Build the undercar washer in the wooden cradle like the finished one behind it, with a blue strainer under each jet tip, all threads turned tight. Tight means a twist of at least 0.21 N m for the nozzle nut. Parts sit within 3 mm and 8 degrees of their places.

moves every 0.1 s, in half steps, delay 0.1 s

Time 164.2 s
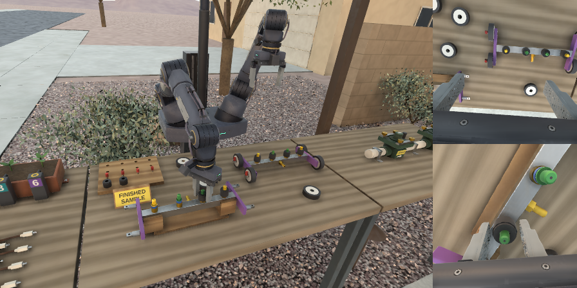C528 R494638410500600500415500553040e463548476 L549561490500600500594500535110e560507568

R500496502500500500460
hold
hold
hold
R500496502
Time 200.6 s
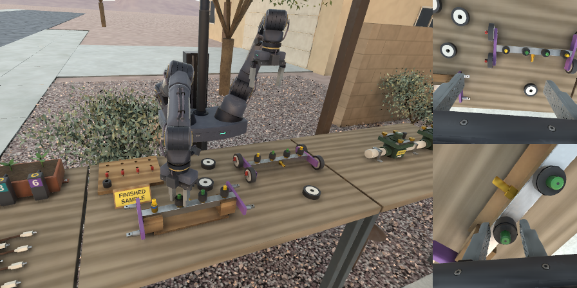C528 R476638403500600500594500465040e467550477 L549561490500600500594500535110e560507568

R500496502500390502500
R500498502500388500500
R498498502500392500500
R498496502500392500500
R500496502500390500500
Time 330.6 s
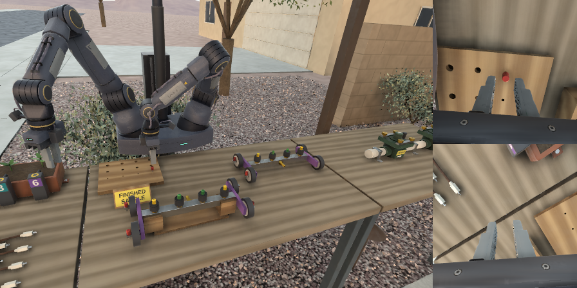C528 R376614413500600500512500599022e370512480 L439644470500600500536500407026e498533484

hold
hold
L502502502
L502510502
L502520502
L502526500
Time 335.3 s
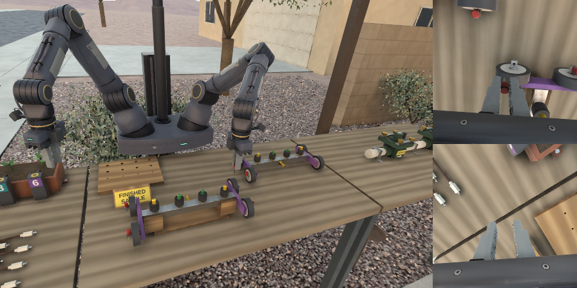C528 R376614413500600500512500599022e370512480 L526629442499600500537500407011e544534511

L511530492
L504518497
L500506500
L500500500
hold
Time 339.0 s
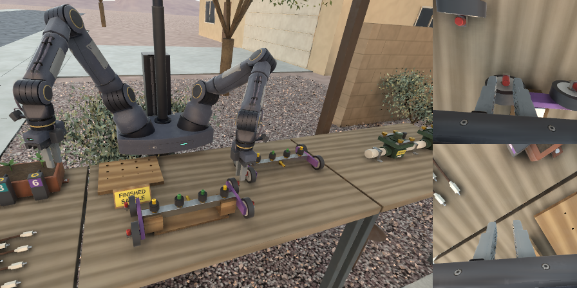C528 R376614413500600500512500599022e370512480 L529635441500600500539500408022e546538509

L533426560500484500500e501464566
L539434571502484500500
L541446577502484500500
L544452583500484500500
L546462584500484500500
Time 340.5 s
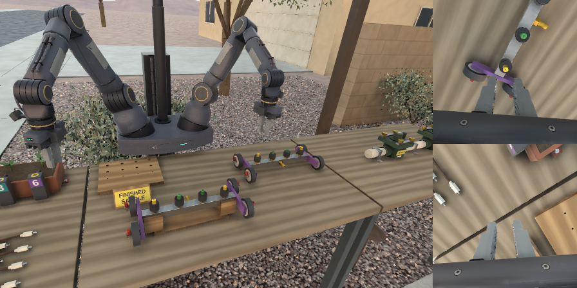C528 R376614413500600500512500599022e370512480 L556611489500600500568500427022e530513553

hold
hold
hold
hold
L500496502500498500500
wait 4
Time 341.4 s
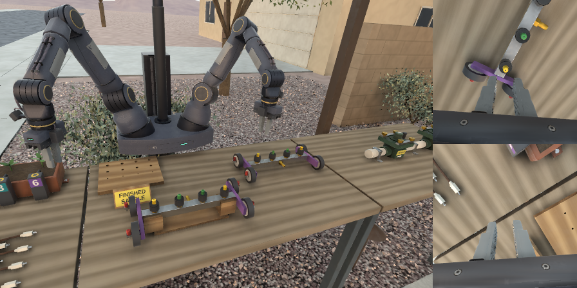C528 R376614413500600500512500599022e370512480 L556611489500600500569500427022e530513553

hold
hold
hold
hold
hold
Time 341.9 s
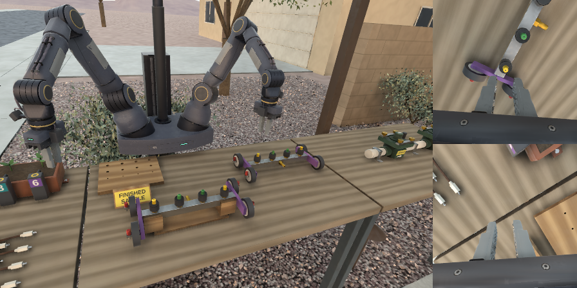C528 R376614413500600500512500599022e370512480 L556611489500600500569500427022e530513553

done
